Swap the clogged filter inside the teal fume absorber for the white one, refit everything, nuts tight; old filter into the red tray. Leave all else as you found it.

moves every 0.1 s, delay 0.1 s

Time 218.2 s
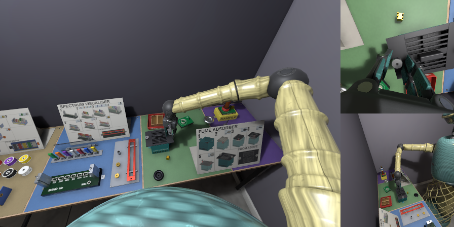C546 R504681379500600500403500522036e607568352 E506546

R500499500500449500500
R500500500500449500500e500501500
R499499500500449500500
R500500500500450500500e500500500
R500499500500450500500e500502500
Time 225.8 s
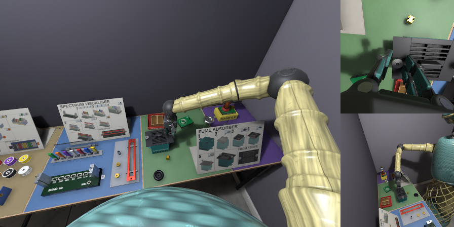C546 R504681379500600500400500493036e607568352 E506546

R500499500500450500500e500500500
R499500500500449500500
R499500500500449500500e500498500
R499499500500449500500e500500500
R500500500500450500500e500500500
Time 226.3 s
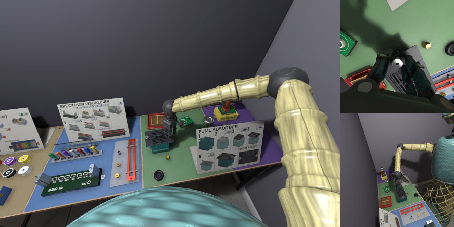C546 R504681379500600499450500413036e607567352 E506546

R500500500500450500500e500499500
R500500500500449500500e500499500
R500500500500449500500e500499500
R500500500500449501500e500500500
R499499499500449501500e500499500
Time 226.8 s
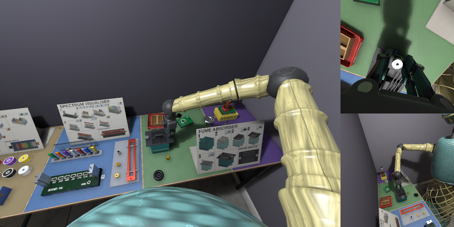C546 R504681379500600499544499410036e606567352 E506546

R500499499501449500500e500500500
R500500500501450500500
R500500500500450500500e500500500
R499500500500449500500
R500500500500449500500e500500500
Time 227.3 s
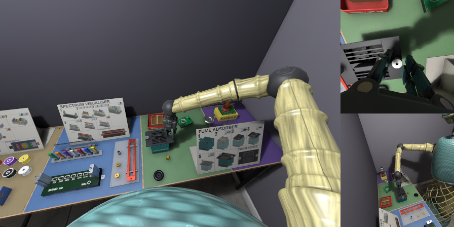C546 R504681379500600500599500486036e606567352 E506546

R499499500500449500500e500501500
R499500500500449500500e500501500
R500500500500450500500
R500500500500453500500e500500500
R499500500500471500500
